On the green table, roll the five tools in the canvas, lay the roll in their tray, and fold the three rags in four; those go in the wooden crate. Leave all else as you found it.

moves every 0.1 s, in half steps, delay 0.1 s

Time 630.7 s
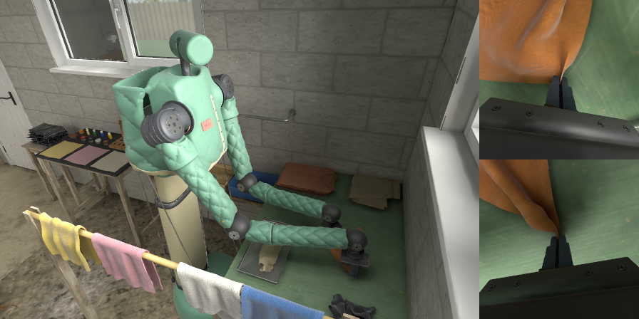C532 R610793459510599496592489463003e481743492 L594797508504600501406504466003e493753586

R490472509498492499500 L499458508497514497500
R489470510499492497500 L500458511497512497500
R487468510499492497500 L501454513496512498500
R486466512498494499500e502498505 L498456514496514498500
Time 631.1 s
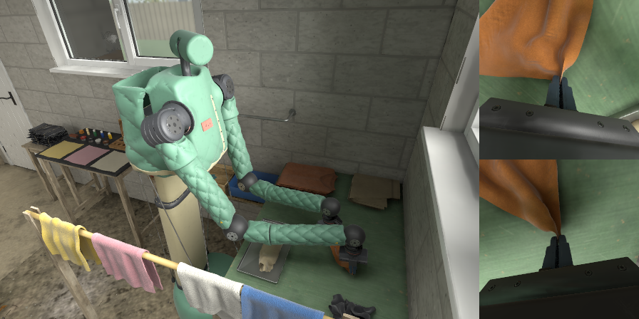C532 R608788461511599495594488468003e479744491 L594790509506600499404505473003e494754589

R483464514499496497500 L499454517498516495500
R481462518498498495500 L500454520499518493500
R477458518498498495500 L502452525499518491500
R476454520498500495500 L503452529499518491500
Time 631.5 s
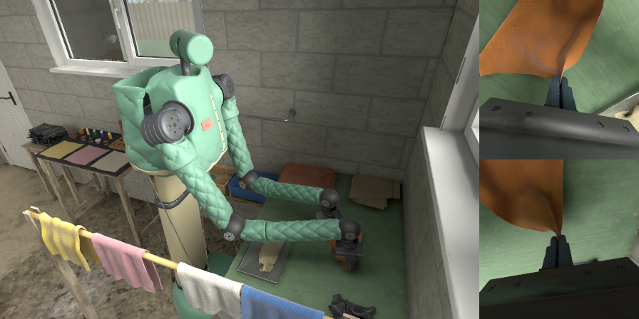C532 R604780464514599494594485471003e474747494 L595780513510599496401510486003e495754596

R471452522498500495500 L504450532499520491500
R467452525496500494500 L503448534499520491500e517500531
R466448524496500494500 L504448537499520491500
R465448526498500495500 L503448534499520491500
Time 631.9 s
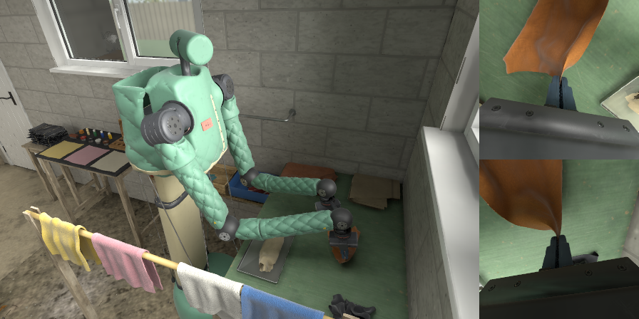C532 R599771468518598492594480471003e470749496 L596771519515599494401515498003e497755602

R467448525498500495500e487508516 L503448534499520491500
R468450523499500493500e486508518 L502448531499518491500
R471448522497502492500e485506515 L503448529500514489500
R471446522498502490500e484506513 L503446528499514487500
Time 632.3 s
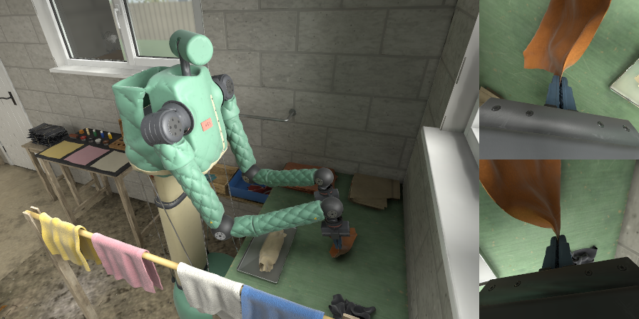C532 R593761473523597491593475471003e464752500 L596761526521597491403522511003e500755611

R469448521498504490500e483506514 L502446527499512487500
R470448520498504490500e486506513 L500446526498512488500
R472446520496504489500e487504514 L500444524499510487500
R471444522497504488500 L500444524499510487500
